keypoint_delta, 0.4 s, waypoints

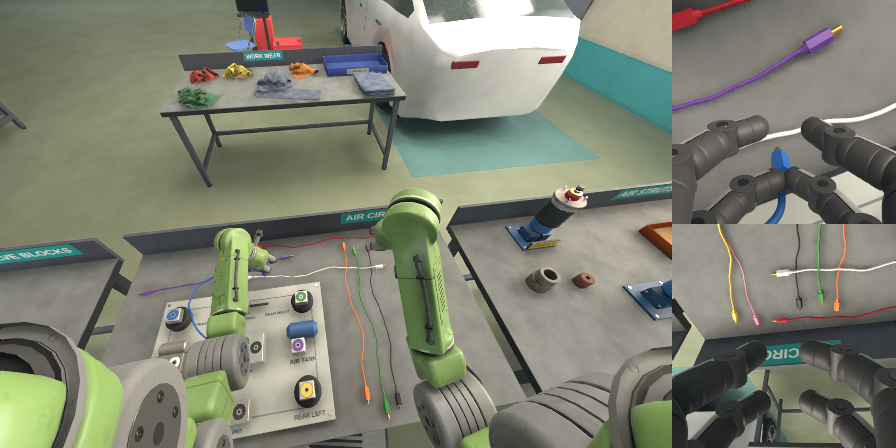R 138 508 355, 9 88 46, -100 8 4, 19, tips 18 -18 147, 18 18 147, -18 17 147, -18 -17 147. L -264 797 445, 7 96 26, 97 -1 -24, 19, tips 18 18 146, 18 -17 147, -18 -6 144, -18 7 146. Base. Camera 892, 0 78 63, 100 0 0

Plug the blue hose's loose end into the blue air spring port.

R499501500506498500497500501t500500500i500500500m500500500r500500500 L429476485475508424489508436t500500500i500500500m500509497r500487495 B500501500
